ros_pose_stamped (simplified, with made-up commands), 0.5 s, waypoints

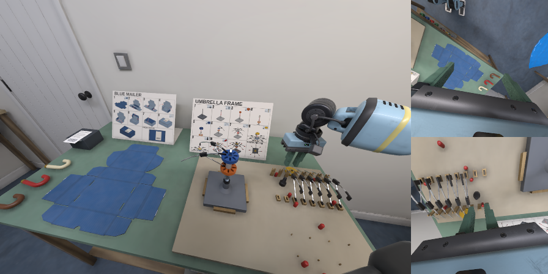R 474 -413 971, 0 1 -100, 27 96 1, 22. L 370 467 1291, 0 0 -100, 0 100 0, 110. Base. Head -12 36. Camera 188 -19 1354, 79 -17 -59, -21 -98 0
right_pose: {position: {x: 0.4742, y: -0.4132, z: 0.9714}, orientation: {x: -0.137, y: -0.990, z: -0.005, w: 0.002}}
right_gripper: {position: 0.0219}
left_pose: {position: {x: 0.3697, y: 0.4666, z: 1.2913}, orientation: {x: -0.001, y: 1.000, z: -0.001, w: 0.002}}
left_gripper: {position: 0.1100}
base: {forward: 0.0000, left: 0.0000, turn_left: 0.000}
head: {pan: -0.213, tilt: 0.626}

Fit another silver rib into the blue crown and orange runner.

right_pose: {position: {x: 0.4616, y: -0.4486, z: 0.9301}, orientation: {x: -0.185, y: -0.983, z: -0.006, w: 0.002}}
left_pose: {position: {x: 0.3699, y: 0.4663, z: 1.2916}, orientation: {x: -0.001, y: 1.000, z: 0.000, w: 0.001}}
base: {forward: 0.0001, left: 0.0004, turn_left: 0.001}
